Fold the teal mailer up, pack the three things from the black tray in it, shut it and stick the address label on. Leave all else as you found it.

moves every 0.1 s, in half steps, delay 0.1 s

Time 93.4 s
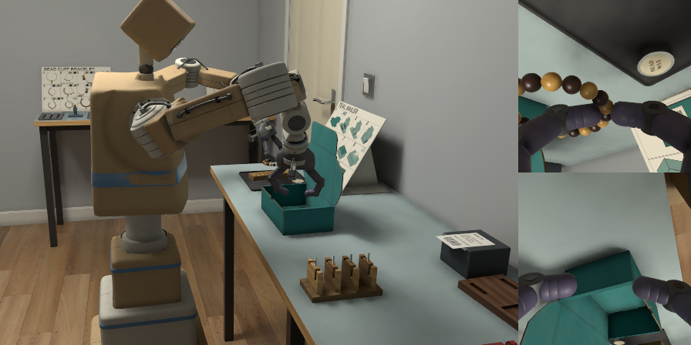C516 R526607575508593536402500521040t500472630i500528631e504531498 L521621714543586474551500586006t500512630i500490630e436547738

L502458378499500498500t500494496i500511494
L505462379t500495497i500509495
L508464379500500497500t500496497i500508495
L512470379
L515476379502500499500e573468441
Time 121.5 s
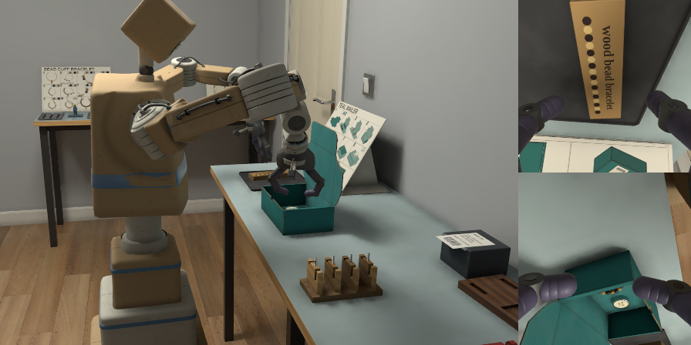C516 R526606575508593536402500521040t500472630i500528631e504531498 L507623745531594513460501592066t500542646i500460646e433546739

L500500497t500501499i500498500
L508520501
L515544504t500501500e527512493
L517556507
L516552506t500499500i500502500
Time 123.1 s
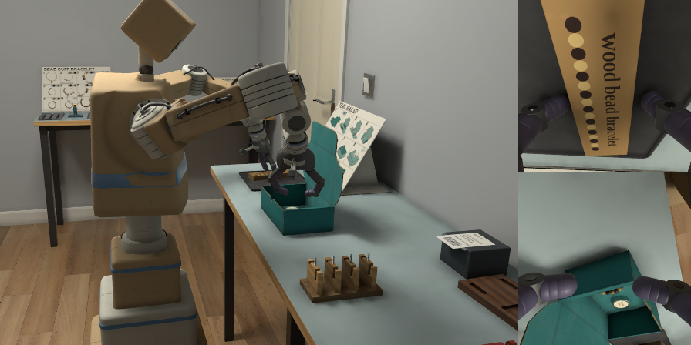C516 R526606575508593536402500521040t500472630i500528631e504531498 L513641747531594514460500592056t500537646i500464646e441553737

hold
Lt500496500i500506500
Lt500497500i500502500
Lt500495499i500507499
Lt500497500i500502500
Lt500496500i500506500
Lt500492499i500512498
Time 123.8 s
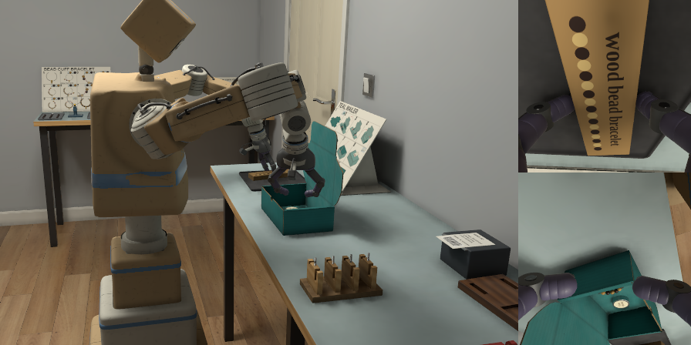C516 R526606575508593536402500521040t500472630i500528631e504531498 L513641747531594514460500592046t500532646i500469646e441553737

Lt500489498i500518496
Lt500489497
Lt500488497i500517495
Lt500486497i500519495
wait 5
L499496496
hold
L499496496
L498496497500498500500
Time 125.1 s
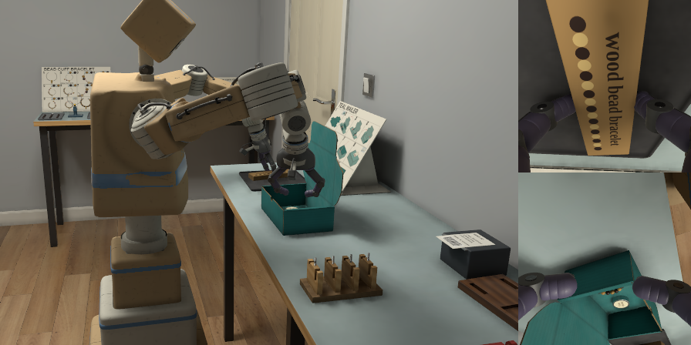C516 R526606575508593536402500521040t500472630i500528631e504531498 L513641747531594514460500592042t500530646i500471646e441553737

hold
L497494500
L497476500
L498454497500502500500
L497428482500508497500
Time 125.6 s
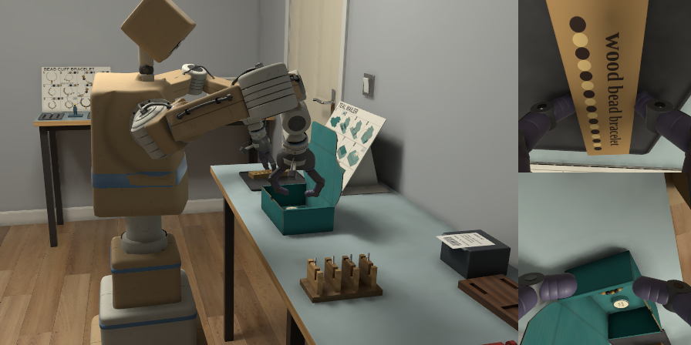C516 R526606575508593536402500521040t500472630i500528631e504531498 L513638747531594514459500591042t500530646i500471646e441552737

L495416465502516496500
L488432428504532495500e478468503
L487456392504548492500e475480506
L484474374503556493500e483490504
L486478370501560494500e497492500
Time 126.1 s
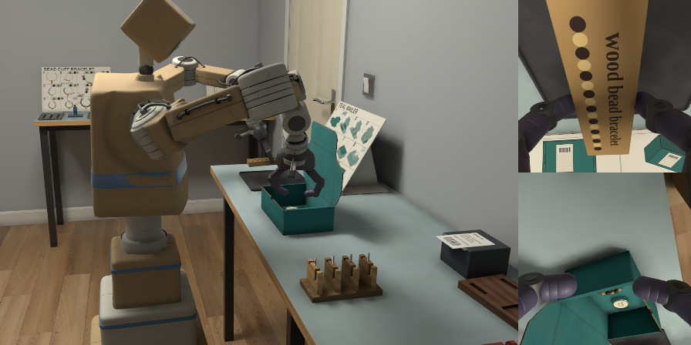C516 R526606575508593536402500521040t500472630i500528631e504531498 L512623730539592507485499599042t500530646i500471646e434545738

L490478368499564496500e511492495
L491478367498566497500e522488489
L498476366496564498500e538480481
L504476367496564501500
L512476369497564502500
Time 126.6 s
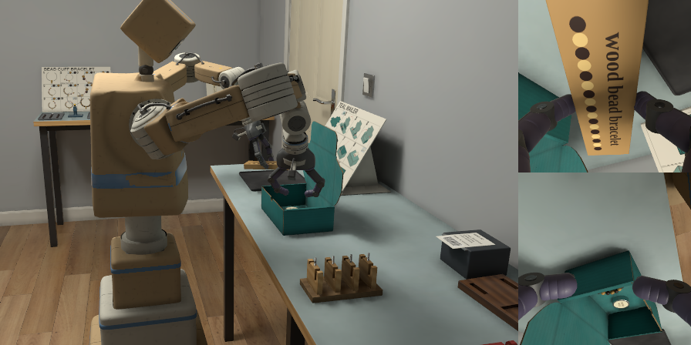C516 R526606575508593536402500521040t500472630i500528631e504531498 L510618696540590485539499592042t500530646i500471646e437542737

L521478370497562502500
L529478372498560501500
L537476373501558502500
L544476376504556502500e594474401
L552478380507552503500e588472386
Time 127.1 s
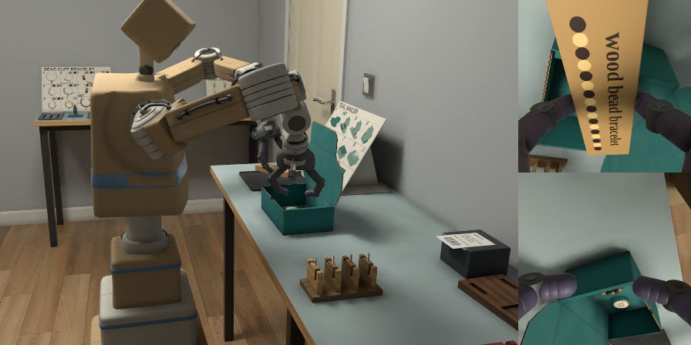C516 R526607575508593536402500521040t500472630i500528631e504531498 L518613663524591467581500559042t500530646i500471646e457537723

L560478384508550501500e584474362
L561480388510546503500
L542484424506530501500
hold
hold
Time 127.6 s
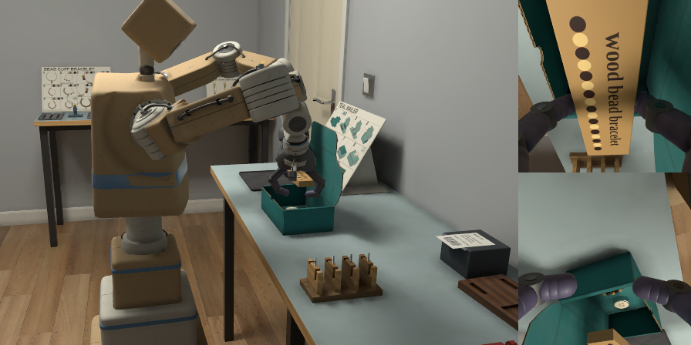C516 R526607574508593536402500521040t500472630i500528631e504531498 L530609637508594467597501526042t500530646i500471646e476531690

hold
L498498501
hold
L498510501
L497534502
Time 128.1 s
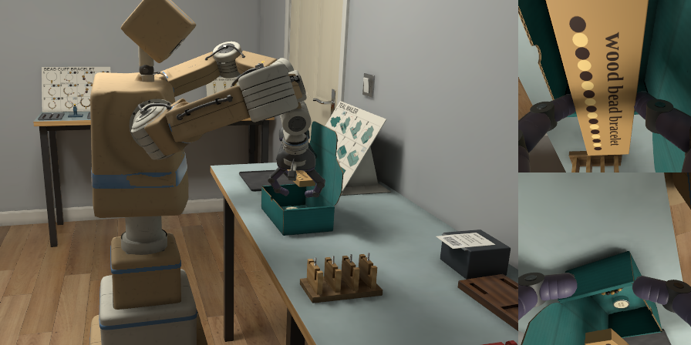C516 R526607574508593536402500521040t500472630i500528631e504531498 L531609638509594467596500526042t500530646i500471646e476531690

L495554503
L497562502
L497562502
L496562501
L497560502
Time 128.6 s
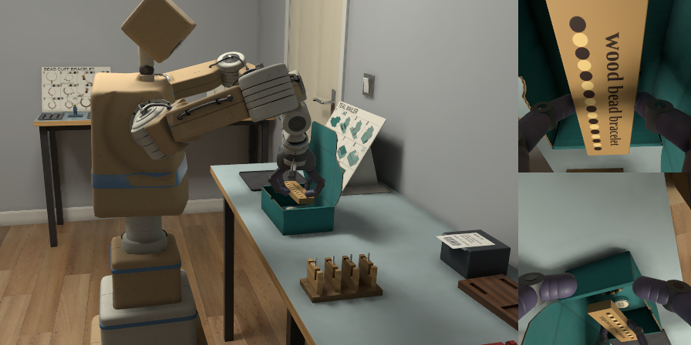C516 R526607575508593536402500521040t500472630i500528631e504531498 L530624638509594467596500526042t500530646i500471646e478539691

L498554501
L497546502
L497536502
L497522502
Lt500489497i500517495
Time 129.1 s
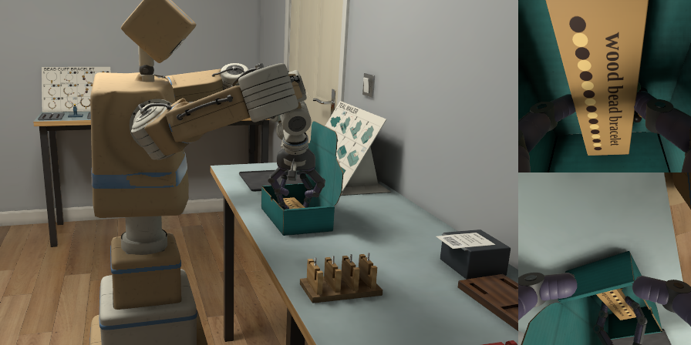C516 R526607575508593536402500521040t500472630i500528631e504531498 L530636638509594467596500526042t500530646i500471646e480548691

L497500500t500494499i500510498
Lt500499500i500501500
Lt500502500i500498500
Lt500503500i500497500
hold
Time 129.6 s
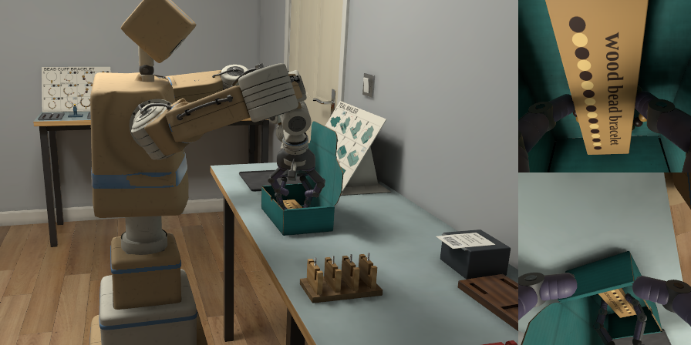C516 R526607574508593536402500521040t500472630i500528631e504531498 L530637638509594467596500526046t500532646i500469647e481549690

hold
L497498502t500503500i500497500
Li500497500
Li500497500
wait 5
L495498503
L496498505
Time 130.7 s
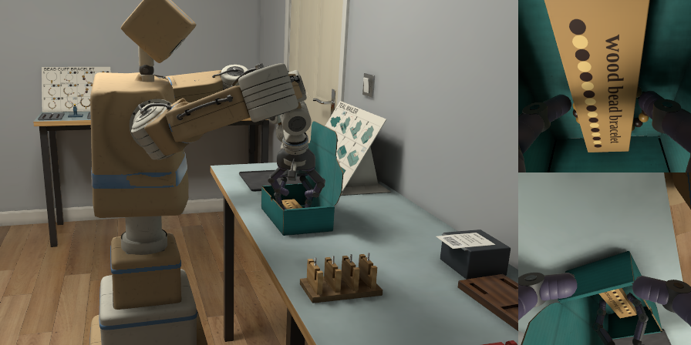C516 R526607575508593536402500521040t500472630i500528631e504531498 L530637638509594467596500526054t500536646i500465646e481549691

hold
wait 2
Rt500498502i500501502
Rt500490509i500510509
Rt500475516i500526516
Rt500461514i500539514
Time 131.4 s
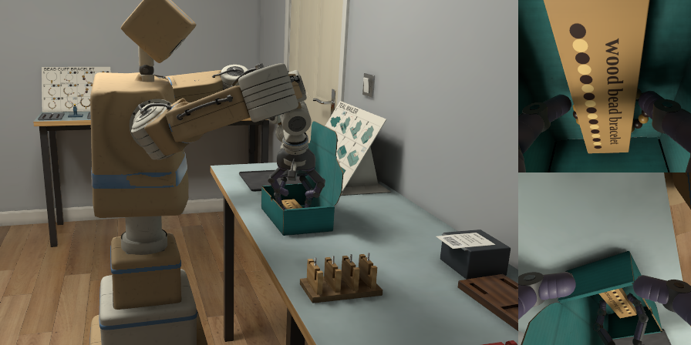C516 R526607575508593536402500521045t500469633i500530633e504531498 L530637638509594467596500526054t500536646i500465646e480549691

Rt500466507i500535507
Ri500522501
Rt500491499i500509499
hold
hold
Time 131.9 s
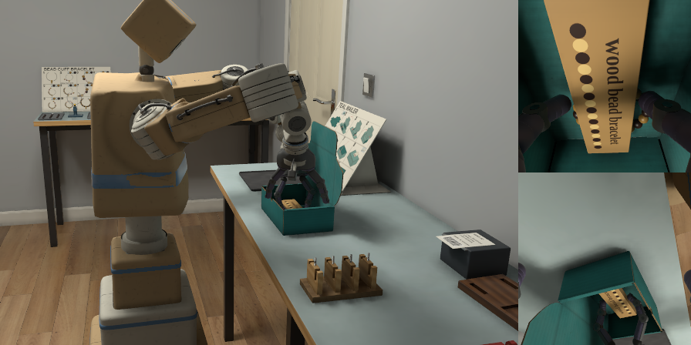C516 R526607575508593536402500521126t500427646i500574647e504531498 L530637638509594467596500526054t500536646i500465646e480549691

R520482511509520516500t500502500i500497500 L496476501
R543468519518538532500t500505500i500495500 L496454501
R548464520521546537500t500504500i500497500 L496438501
R543468519521548537500t500507502i500490503 L494432499t500501500i500499500
R535476512519548538500t500503500i500496500 L488436494498494501500
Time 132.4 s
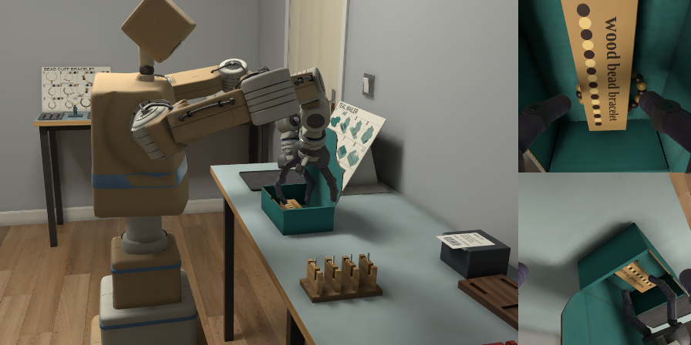C516 R534601578499589546413477544123t500430646i500569647e505533498 L530628638510594467596500527055t500536646i500465646e479545692

R530482508519548538500t500506502i500490503 L482448488494484502500t500502500i500497500
R525486504518548536500t500515503i500476503 L477464485491474501500
R522488504518546536500t500501499i500499499 L473476480488468504500t500503500i500497500e490498524
R520490503518546536500t500498498i500504497 L471482476485464503500
R520490503518548536500t500495497i500509496 L471484474487466502500t500504500i500496500
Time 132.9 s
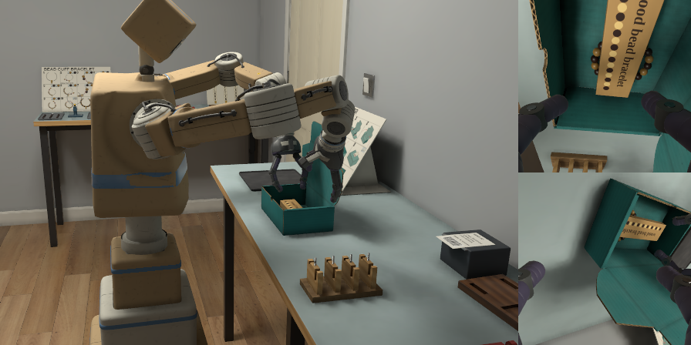C516 R542597580494579562452444567097t500440648i500554650e506539496 L526618634515592463589503545060t500539646i500462646e476539697

R521490505517548537500t500501499i500502498 L463488475488470501500
R523488508517548537500t500506499i500498499 L454494476491478501500t500505500i500495500
R525486514518548536500t500507500i500496500e498518494 L440502481494488502500
R530482518518548536500i500496500e501518494 L436506482
R535476525518548536500i500495500 L456504490
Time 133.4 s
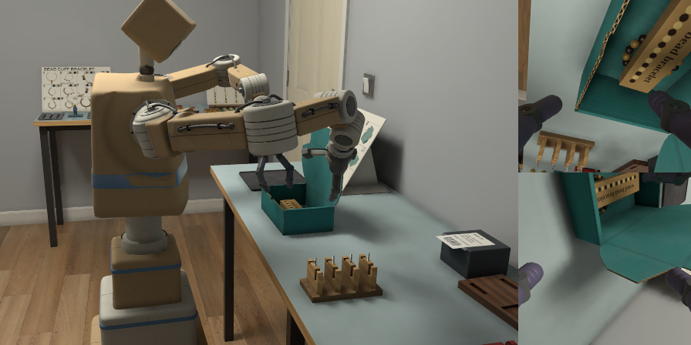C516 R549595582499567575504426567098t500443646i500557647e505546492 L515617628522589460578508562071t500544646i500457646e474541703

R542470532519548538500t500507500i500496500 L480500497
R548464540519548538500i500496500
R550460543520546535500t500501500i500495500
R532472528513530522500t500500499
R511488512t500500499
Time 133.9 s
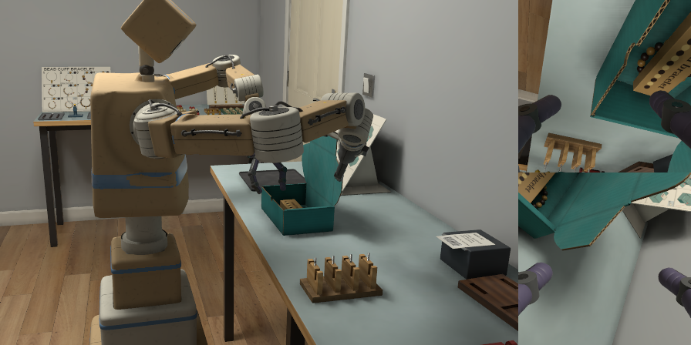C516 R562586592512555583554427541086t500448646i500550647e509550496 L511618627522589460578509562071t500545646i500457646e474541703

Rt500502500
Rt500504501i500491500
Rt500500501i500499500
Rt500505500i500492500
R495496503t500499500i500504500
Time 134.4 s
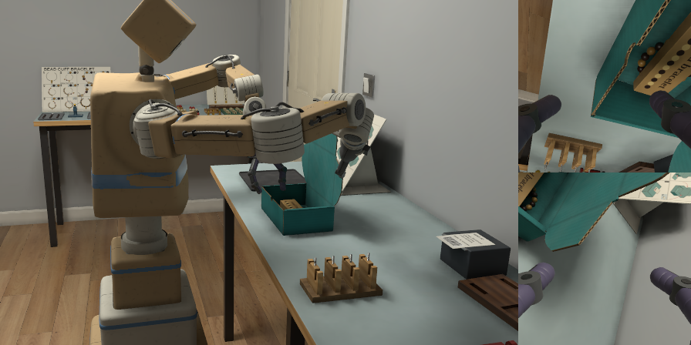C516 R562586592513554583554426540078t500451647i500546647e509550496 L511617627522589460578509561071t500545646i500457646e474541703

R496496505
R496496505t500498500
hold
hold
hold
R492496520502498499500t500503500i500498500 L498534501
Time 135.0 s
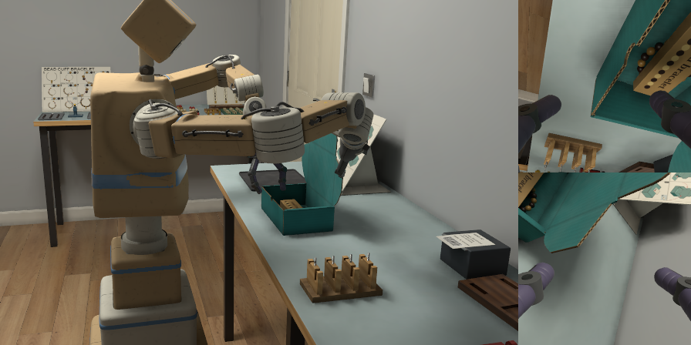C516 R562586592513554583554426540082t500451646i500549647e509550497 L511617627522589460578509562071t500545646i500457646e474541703

R488496538502496496500t500509500i500489500 L498568501
R486498549502496496500t500505500i500495500 L497584502
R483498549502496496500i500495500 L497578502e510552497
R484496546504498495500t500500499i500498500 L498562501
R484496546504496495500t500501500i500496500 L497550500
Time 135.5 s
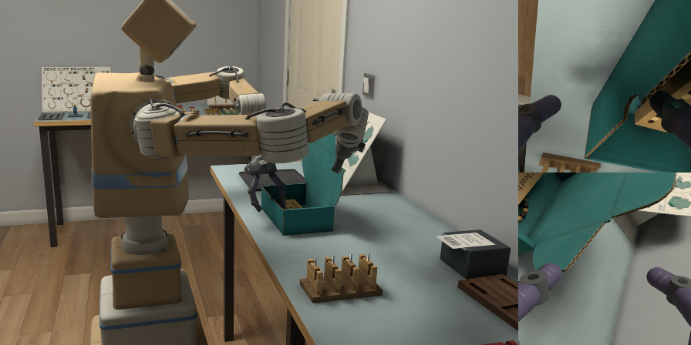C516 R560586601511553584552425541069t500457646i500542647e512551501 L511633627521589460578509561072t500545646i500457646e476552703

R484498546504496495500t500504500 L496540501
R485498548504494492500t500504500i500494499 L497532502
R486498546505492489500t500514498i500480496 L497518502
R489500547508488487500t500505500i500496500e512506528
R489500547510486486500t500504500i500495500
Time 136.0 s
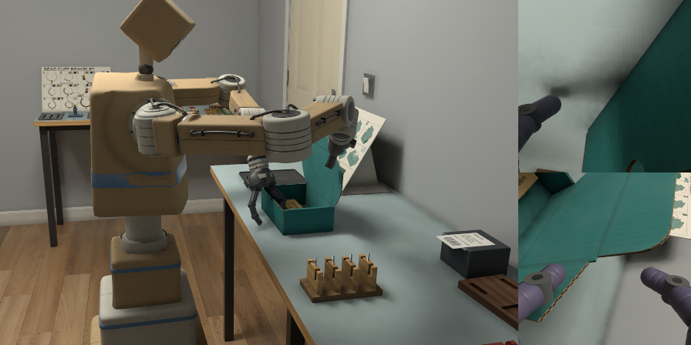C516 R556586613510549586545420540056t500462646i500534646e515553507 L511641627524588460578507562070t500543645i500457646e477558702

R488500543510482483500t500498501i500507502 L495516503
R489498530505478477500 Lt500503502
R492498516501474470500t500499500
R492498506500476466500 Lt500504502
R491498501502480464500
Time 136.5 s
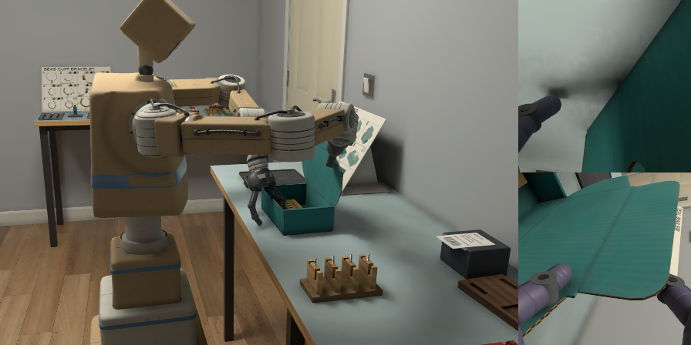C516 R554586622503543590522412542052t500465646i500534647e517554513 L511641627525588461579505562069t500542645i500457646e477558702

R487500499505484462500 Lt500505501
R486502498505486459500
R484504499504486460500 Lt500505502
R486506500501486460500 Lt500505502
R488508501497484461500i500499500 Lt500506502
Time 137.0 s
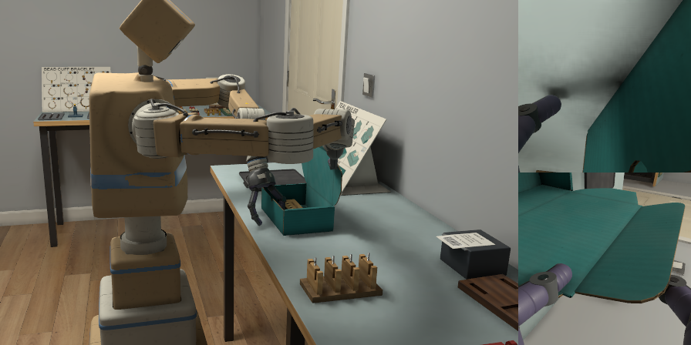C516 R551587622503540592486409539053t500465646i500535647e516555510 L511641627525588461579505562070t500543646i500457646e477558702

R488510504493482459500
R489512505485482462500
R489514508480484465500t500497501i500499500e504464519 Lt500506501
R490514510474486467500t500495501
R491516511470488468500
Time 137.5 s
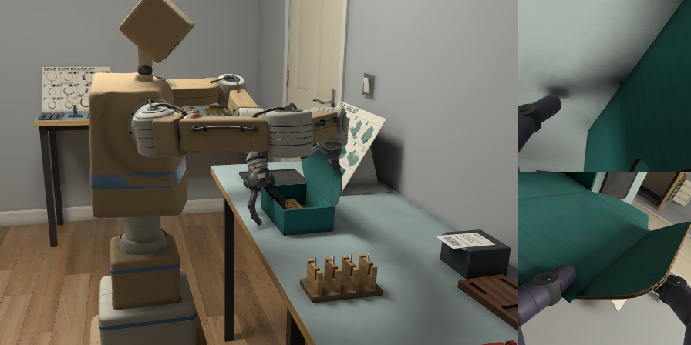C516 R548589621503545589452423541050t500469645i500535647e516551511 L511641627525589461578505562071t500544647i500457646e477558702

R489518513465492471500t500493501i500498500 Lt500506500
R490518514464498474500
R492516513463504475500t500494501 Lt500507500
R494514512461506476500t500495501i500497500
R495514513461510479500t500495501
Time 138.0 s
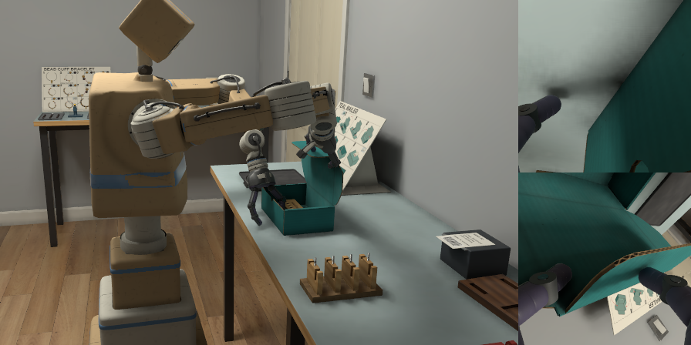C516 R546593623513566574434450556054t500465646i500535646e516539520 L511641627525589461579505562071t500544646i500457646e477558702

R496512512466512483500t500494501i500499501
R498502504493506497500t500495500 Lt500507501
R501490494523502515500t500495500i500503501e506528457
R504484485539506527500t500498499i500504500e506542432
R503480483536512531500i500505500e503544434
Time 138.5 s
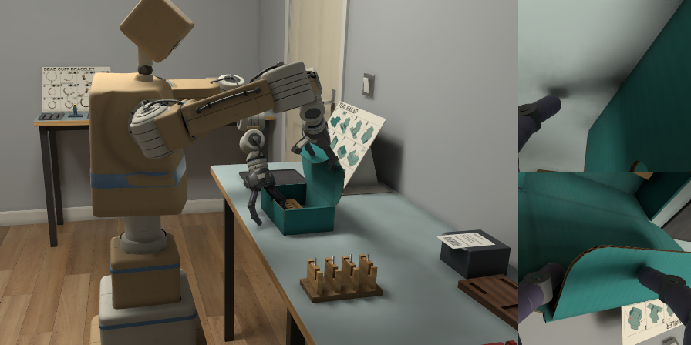C516 R546594625520574564434461565061t500459647i500536647e516534527 L511641627525588460579505561071t500544646i500457646e477558702

R505478479530520532500t500501499i500503499e499538447
R507478475523528535500t500500499i500504500 Lt500508501
R511480463517532534500t500499500
R511484453511530529500i500502500
R509492447506516518500
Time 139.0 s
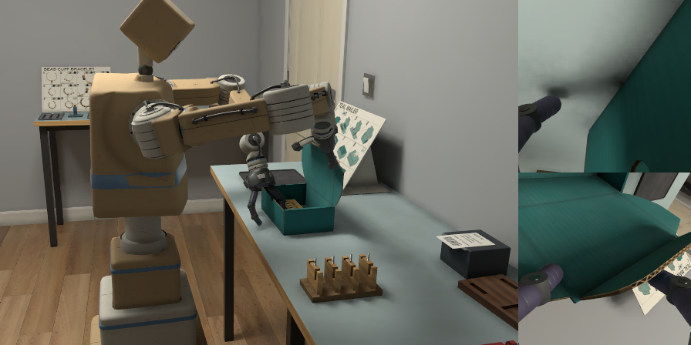C516 R548589619516561578463430561068t500458646i500543647e515542513 L511641627525588461579505561071t500544646i500457646e477558702

R504498450501496504500i500499500
R498506452497470485500
R493512459495448469500
R488516459492436461500
R488518459492432457500e498484504
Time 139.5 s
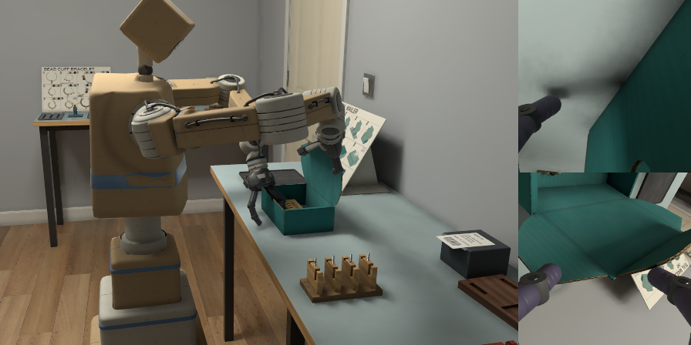C516 R548590606508560580454431556070t500457646i500543647e511544503 L511641626525588461579505562072t500544646i500457646e477558702

R488516462492430457500
R488516462492430457500
R488518462492434457500
R487516465491438460500
R489508478493458473500
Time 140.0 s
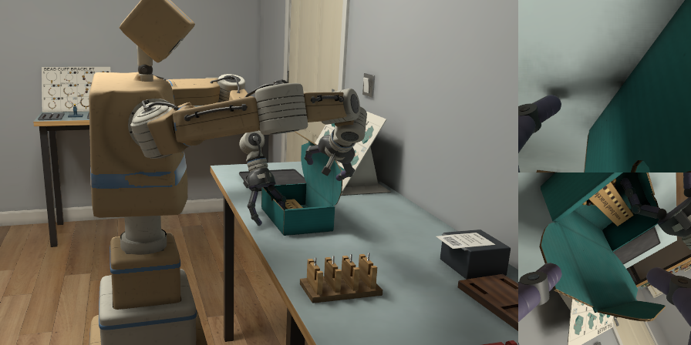C516 R545595595485567573410461517069t500457646i500542647e511539505 L511641626525588461579505562071t500544646i500457646e477558702

hold
hold
R498498501 Lt500507502
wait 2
R500498503
hold
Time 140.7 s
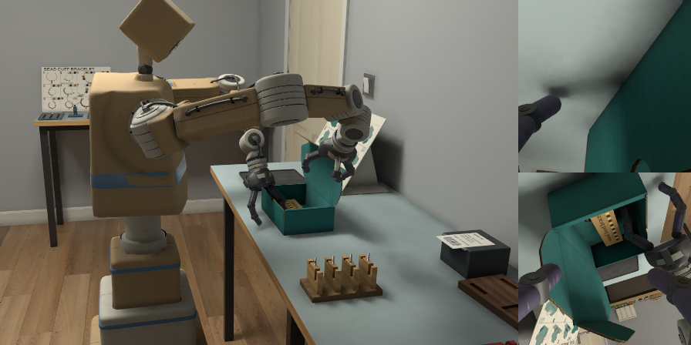C516 R544596592480571568404472501069t500457646i500542647e511536507 L511641627525588461579505562071t500544647i500457646e477557702

Lt500507500
R498500501
hold
R498498501
R513516508500500497500t500499500i500501500
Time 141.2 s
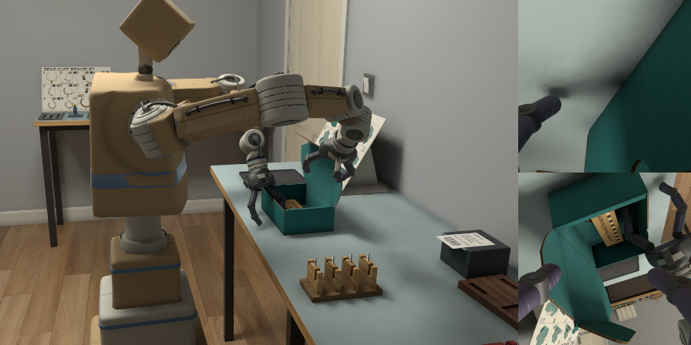C516 R544597592480571568404472501069t500457646i500542647e512536507 L511641627525589461579505562071t500544646i500457646e477557702

R541550523503500490500
R542562539504500488500
R521544551 Lt500506501
R491516550500502497500
R467502540500506503500
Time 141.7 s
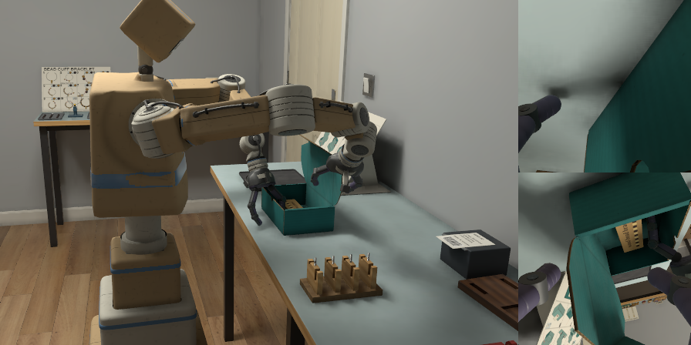C516 R551607600484571569403477500071t500456646i500543647e516542515 L511641627525589461579505562071t500544646i500457646e477557702

R452498529499512508500
R441498524498520514500e494500477
R440500526499528513500e492500479
R442500536501532509500e494504482
R454500545502534503500t500504500e501508502
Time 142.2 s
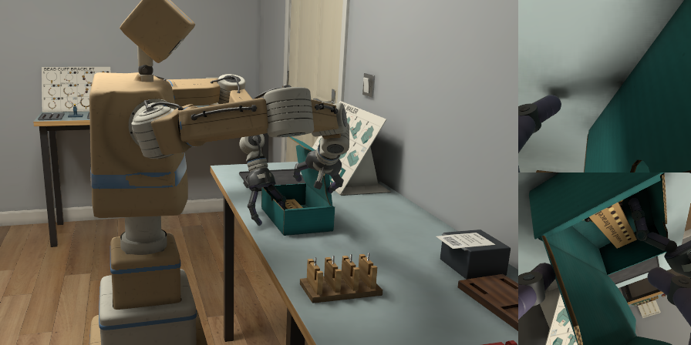C516 R539608607490570570406470517074t500452646i500543647e515543512 L511641627525589461579505562071t500544646i500457646e477557702

R463502555500536497500t500505500
R473502559500536493500
R480502561497536490500t500505500
R490502561496534488500t500505500
R501502563496534488500t500505500
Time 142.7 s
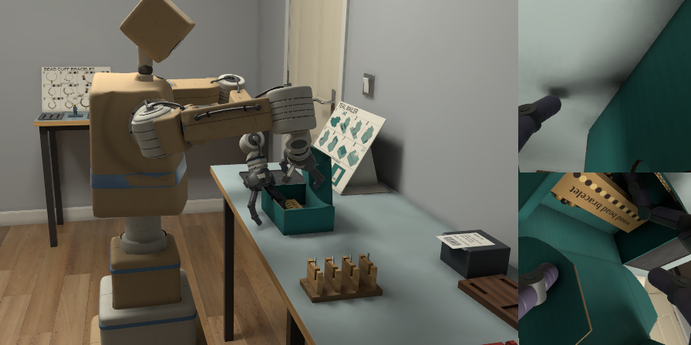C516 R532609621516571569415474546072t500455646i500543647e517542518 L511641627525589461579505562071t500544646i500457646e477558702

R514500564498536487500 Lt500506500
R524500561501534484500
R537500552501528484500
R548500544502522486500e496504567 Lt500505501
R528498519501508494500e497500524
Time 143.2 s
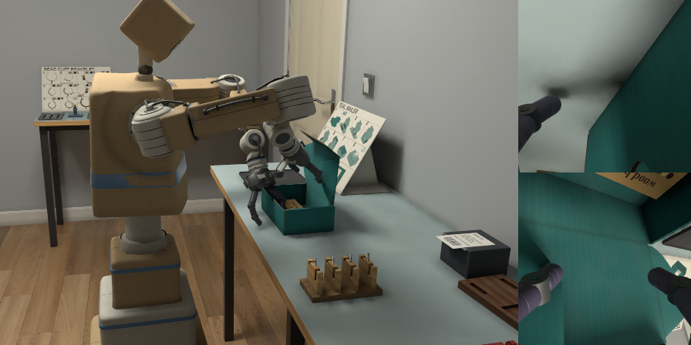C516 R539609635542568560429484568068t500458646i500543647e518540540 L511641627525588461579505561071t500544645i500457646e477558702

R483496483499490506500t500499501e501496474
R454496452498476511500e503494432
R454496435499466513500t500497501e502504403
R469494429502458516500 Lt500505502
R486494424506452518500t500498500
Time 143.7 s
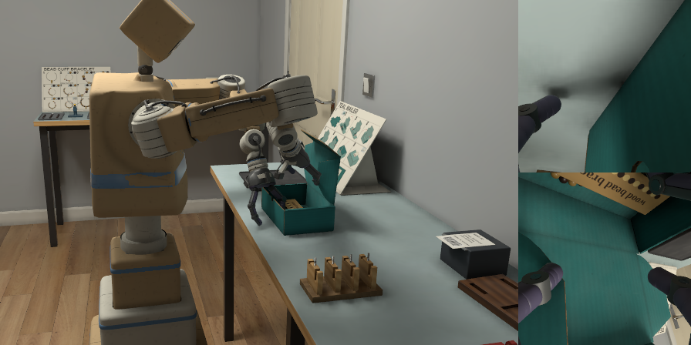C516 R534609627528570565420479557069t500457647i500543647e518540532 L511641627525588460579505561071t500544645i500457646e477558702

R504494423504450517500t500498499
R520492422502448513500t500499499
R523492442500460507500
R512496472501480504500
R501498492
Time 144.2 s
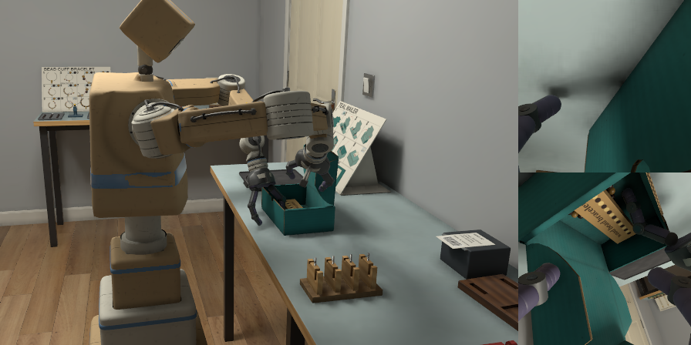C516 R536608610494570571408469523071t500455646i500543647e515544511 L511641627525588461579505562071t500544646i500457646e477557702

R497498500
hold
hold
L495468503t500504500
R494498499t500501500i500499500e500500500 L494420509e489444513
R476492490496500505500t500505500i500493499e495490493 L496384515t500500499e481422521
